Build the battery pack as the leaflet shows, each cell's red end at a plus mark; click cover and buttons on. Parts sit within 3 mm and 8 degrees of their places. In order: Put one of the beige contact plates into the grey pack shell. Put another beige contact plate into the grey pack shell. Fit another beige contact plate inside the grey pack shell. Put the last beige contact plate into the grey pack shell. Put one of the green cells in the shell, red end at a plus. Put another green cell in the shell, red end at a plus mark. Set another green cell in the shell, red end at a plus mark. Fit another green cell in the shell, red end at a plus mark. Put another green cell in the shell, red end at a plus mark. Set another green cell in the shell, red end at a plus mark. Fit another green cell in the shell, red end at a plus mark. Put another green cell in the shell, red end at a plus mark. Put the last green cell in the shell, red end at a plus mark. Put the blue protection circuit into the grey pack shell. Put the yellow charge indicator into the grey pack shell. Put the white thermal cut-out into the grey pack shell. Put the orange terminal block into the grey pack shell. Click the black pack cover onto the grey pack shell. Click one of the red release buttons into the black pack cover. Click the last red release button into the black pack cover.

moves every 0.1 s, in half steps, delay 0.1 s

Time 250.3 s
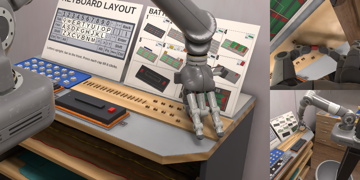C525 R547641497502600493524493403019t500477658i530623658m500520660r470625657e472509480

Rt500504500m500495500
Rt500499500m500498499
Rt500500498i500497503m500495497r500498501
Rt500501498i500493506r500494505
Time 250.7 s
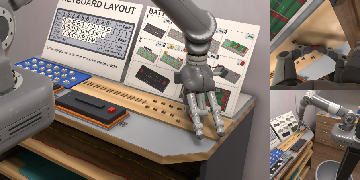C525 R547641497502600493524493403014t500480658i530624657m500517660r470624658e472509480

Rt500503498m500495498r500493506
Ri500492506m500495498r500492506
R500498500i500492506r500492506
R500494500i500492506r500492506
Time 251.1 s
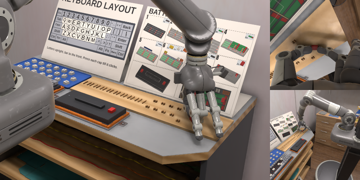C525 R547641497502600493524493403014t500479658i530615664m500516660r470615665e472509480

R500488500t500504498i500492505r500492505
R496482500i500492505r500492505
R482476504500504500500i500492505r500492505
R462472511500510500500i500492505r500492505
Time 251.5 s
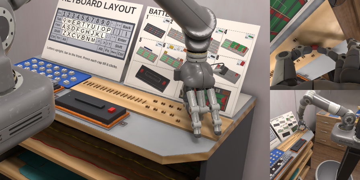C525 R545637498502600493523493403014t500479658i530606671m500516660r470606671e470506480

R428478520500518500500i500492504r500492504
R399488526500524502500
R385492530500528500500
R383494531498528500500i500496502r500496502
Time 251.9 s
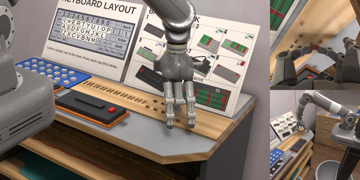C525 R525633503501600494506494400014t500479658i530598675m500516660r470598675e454500482

R383494531498528502500
R385494530500528502500
R383492531500528500500
R383492531498528500500
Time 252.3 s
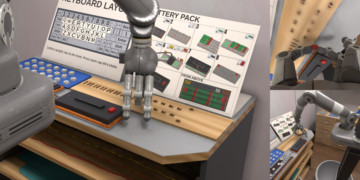C525 R500632510499600494484494401014t500479658i530595677m500516660r470595677e434497483

R383494531498528502500
R385494530500528502500
R385494528500528500500
R383494531500528500500
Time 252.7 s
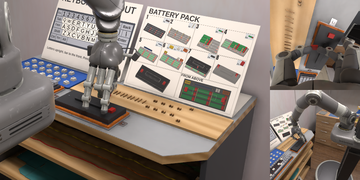C525 R474630517498600494463494407014t500479658i530595677m500516660r470595677e414496480

R383494531500528500500
R389494528500528502500
R418494520500520502500
R450496513500512500500
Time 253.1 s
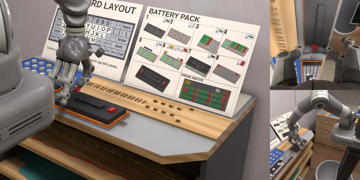C525 R451629524497600495446494416014t500479658i530595677m500516660r470595677e398497475

R478500506
R494500502
hold
hold
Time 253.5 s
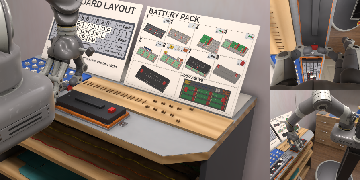C525 R448629525497600495444494418014t500479658i530595677m500516660r470595677e396497474

R502512500500500502500
R502524502
R502524502
R500516500
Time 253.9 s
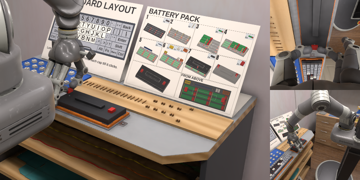C525 R448633525496600495444493418014t500479658i530595677m500516660r470595677e397500476

R500510498
R500506498
R500506500
R500504500
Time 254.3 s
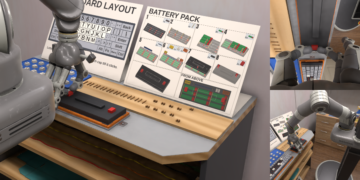C525 R448635525496600495444493418014t500479658i530595677m500516660r470595677e397501477

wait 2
R500504498
R500506498
R500508500
R500510500
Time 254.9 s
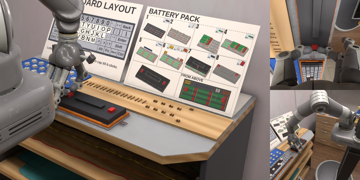C525 R448635525496600495444494418013t500480657i530595677m500517660r470595677e397501477

R500512498
R500512498
hold
hold
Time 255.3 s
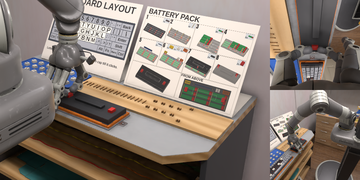C525 R448636525496600495444494418014t500480657i530595677m500517659r470595677e397502477

R500504498
R500500498
R500498498
R500496498
R502496500
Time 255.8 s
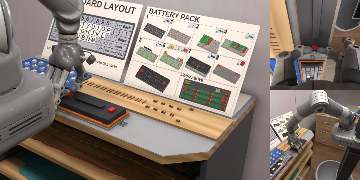C525 R448635525496600495444493418014t500480657i530595677m500516660r470595677e397501477

hold
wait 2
R500496500t500502499m500497499
Rt500499500m500499500
R500490500t500498500m500502500
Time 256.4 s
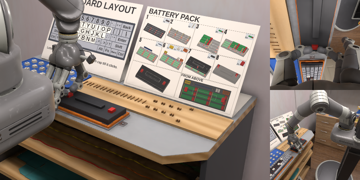C525 R448635525496600495444494418013t500480657i530595677m500517661r470595677e397501477

R500484498t500496500m500503500
R500476498t500493500i500507497m500508500r500507497
R506466496t500486500i500517491m500515499r500517491
R532442479502500498500t500483506i500523486m500521509r500521487
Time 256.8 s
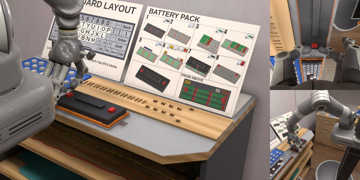C525 R449629524496600495444494418026t500474657i530601674m500524660r470601674e397497475

R559416461504500496500t500479516i500519487m500521516r500519487
R573404450506500496500t500474517i500512491m500526516r500513491
R569410453506500496500t500475513i500509493m500522510r500510492
R541446471
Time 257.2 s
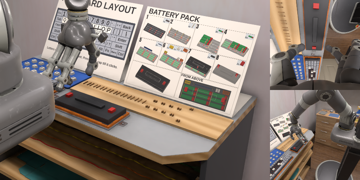C525 R463610515499600500444499417083t500447674i530621660m500553677r470622660e402481466

R514482492500500498500m500507501r500503497
Ri500501499r500504496
Ri500502498
Rt500500499r500505496
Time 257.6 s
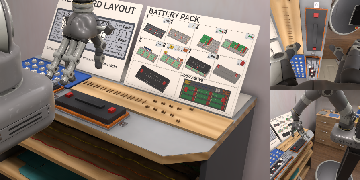C525 R464608514500600500444500417100t500437676i530623659m500560679r470621660e402480465

Ri500503497
hold
Rr500501499
hold
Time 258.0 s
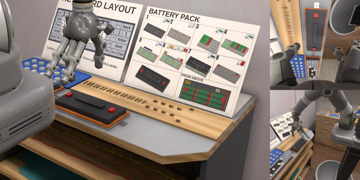C525 R464608514500600500444500417100t500437676i530622659m500560679r470625656e402480465

hold
hold
hold
hold
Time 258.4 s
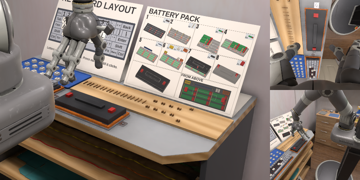C525 R464608514500600500444500417100t500437676i530622659m500560679r470625657e402480465

hold
hold
hold
hold
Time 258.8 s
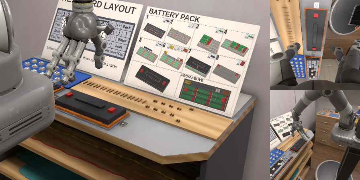C525 R464608514500600500444500417100t500437676i530622659m500560679r470625657e402480465

done
